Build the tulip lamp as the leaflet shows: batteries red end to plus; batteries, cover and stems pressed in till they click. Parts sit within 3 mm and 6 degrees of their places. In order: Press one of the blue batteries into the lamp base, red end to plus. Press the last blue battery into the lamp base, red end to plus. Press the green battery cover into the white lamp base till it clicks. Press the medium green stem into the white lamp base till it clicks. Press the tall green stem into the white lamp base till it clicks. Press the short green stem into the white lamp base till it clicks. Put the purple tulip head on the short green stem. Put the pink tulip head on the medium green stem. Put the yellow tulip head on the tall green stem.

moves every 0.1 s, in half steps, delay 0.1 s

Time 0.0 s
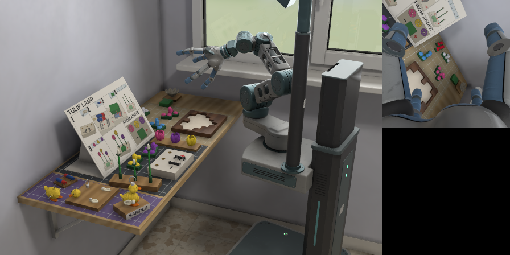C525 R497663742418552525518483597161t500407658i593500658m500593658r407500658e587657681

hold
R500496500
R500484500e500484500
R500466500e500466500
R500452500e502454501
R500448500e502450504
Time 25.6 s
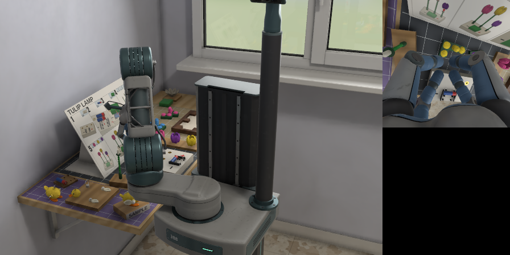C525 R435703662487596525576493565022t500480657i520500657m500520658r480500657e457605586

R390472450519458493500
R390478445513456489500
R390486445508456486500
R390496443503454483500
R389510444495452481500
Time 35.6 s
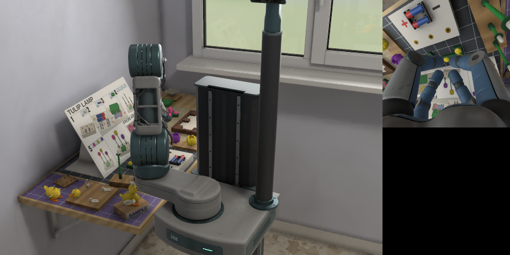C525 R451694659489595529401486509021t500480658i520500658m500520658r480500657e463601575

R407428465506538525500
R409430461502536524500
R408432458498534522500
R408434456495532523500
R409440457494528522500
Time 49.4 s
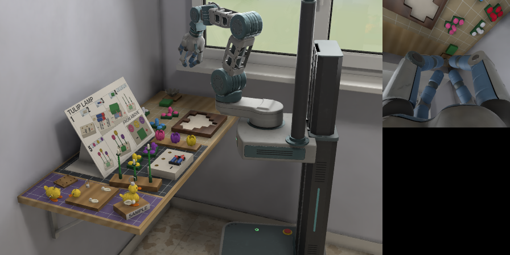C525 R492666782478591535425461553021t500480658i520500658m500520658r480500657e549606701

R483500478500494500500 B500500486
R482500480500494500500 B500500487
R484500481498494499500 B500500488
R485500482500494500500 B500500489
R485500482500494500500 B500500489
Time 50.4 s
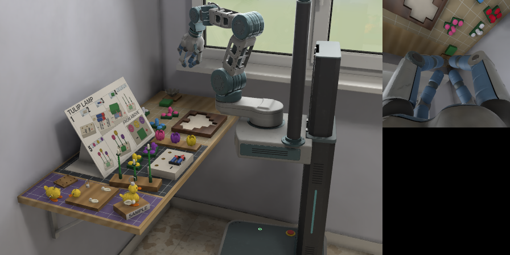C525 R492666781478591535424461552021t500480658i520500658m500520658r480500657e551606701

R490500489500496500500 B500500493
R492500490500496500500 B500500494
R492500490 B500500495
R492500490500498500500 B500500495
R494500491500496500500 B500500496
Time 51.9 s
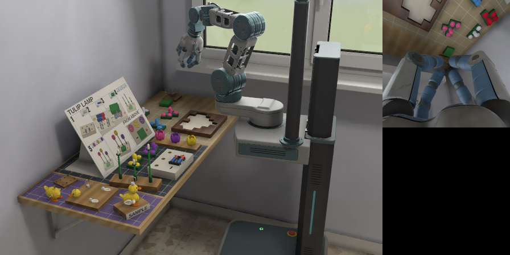C525 R490666779476591534423461551021t500480658i520500658m500520658r480500657e552607701

R486508512t500496500i503500500m500503500r497500500
R469520524502502501500t500484500i515500500m500515500r485500500
R449534537502506504500t500473500i527500500m500527500r474500500
R435542545503510507500t500473500i528500500m500528500r472500500
R420548555505516508500
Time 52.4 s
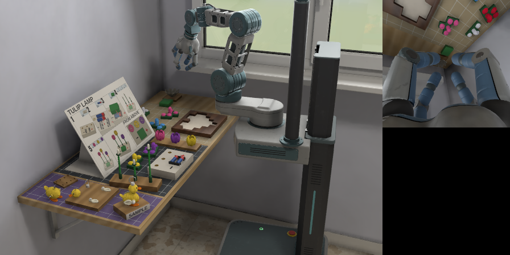C525 R484670783476590535425460552046t500467658i532500658m500531658r468500658e547604707

R411554563502520508500
R406556570499522506500
R409558573493522503500
R413560578487522499500
R424562583481522496500
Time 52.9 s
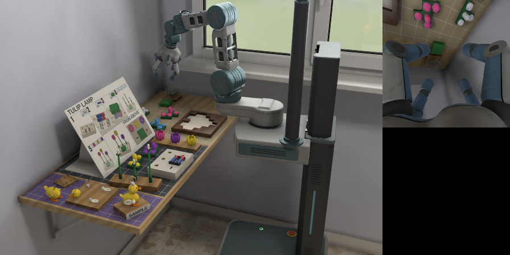C525 R462683800479590538436458565083t500449658i551500658m500551658r449500657e525602728

R443570590478522494500
R466576594474522489500
R497580594470522484500
R523582589466520482500
R543574573472518485500
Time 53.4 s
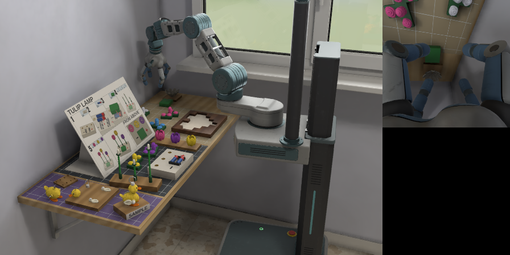C525 R450702822495598520448480583083t500449658i551500658m500551658r449500657e502621759

R547562557479512488500
R538544537488506493500
R526532523
R514516511
hold
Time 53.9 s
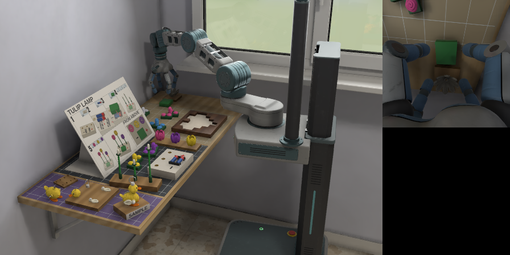C525 R460717835506600503456500590083t500449658i551500658m500551658r449500657e500640778

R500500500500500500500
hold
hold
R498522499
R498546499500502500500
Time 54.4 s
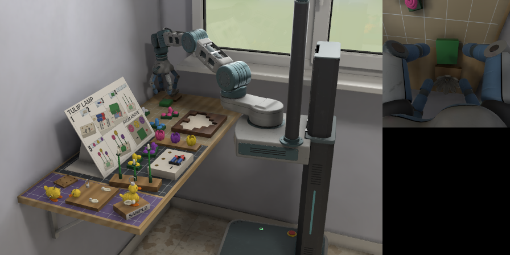C525 R461718835506600503456500590083t500449658i551500658m500551658r449500657e501640778

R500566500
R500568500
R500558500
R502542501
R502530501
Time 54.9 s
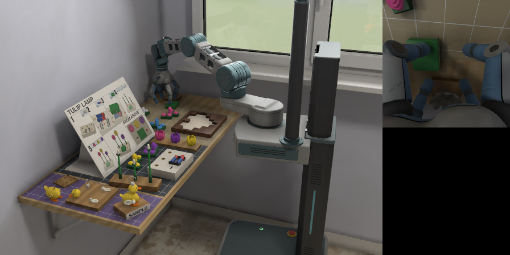C525 R461731835506600503457501590083t500449657i551500658m500551658r449500657e499646780

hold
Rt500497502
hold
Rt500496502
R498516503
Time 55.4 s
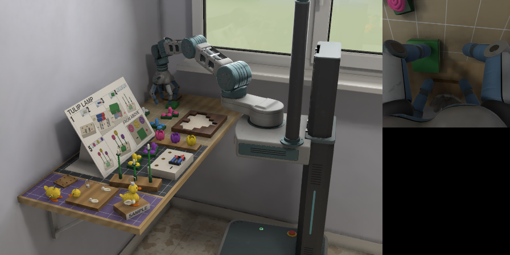C525 R461732835507600500457503590081t500451656i551500658m500551658r449500657e499648781

R498500503t500495503
R498474503
R497444501
R497428501t500500499
R498438499t500502499
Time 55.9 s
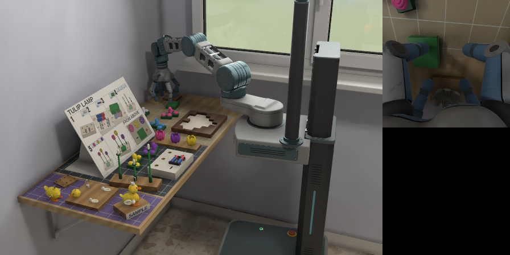C525 R461727835506600502457501590086t500446659i551500658m500551658r449500657e500644779

R499460502
R498482499t500502499
hold
hold
hold
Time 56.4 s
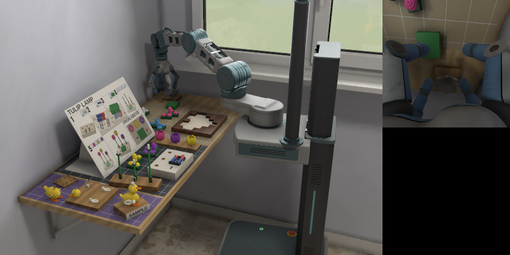C525 R460717835506600503457500590083t500449657i551500658m500551658r449500657e500640778

hold
R498494496508492495500t500505500i495500500m500494500r505500500
R495488490515480490500
R492486479522468483500i495500500r505500500
R496490472529456475500t500501500i498500500r501500500
R505496465532444470500t500505499i492500498m500492498r508500498
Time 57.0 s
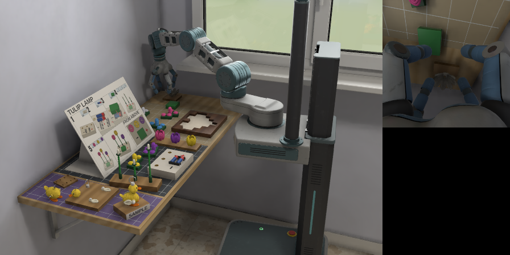C525 R460716833511599513446495584074t500453657i547500658m500546658r453500658e497637772

R516500458531438468500t500502500i497500500m500498500r503500500
R527508463525438471500t500505499i491500498m500491498r509500498
R535516470517444475500t500500501i501500501m500502501r499500501
R537522481510462483500
R528522484503478490500i504500501
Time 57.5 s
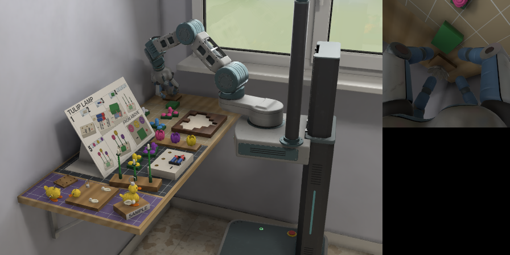C525 R465717826518588543410497544063t500458657i540500657m500540657r459500656e496624756

R515514490m500503500
hold
R500502500500500500500
R500502500
hold
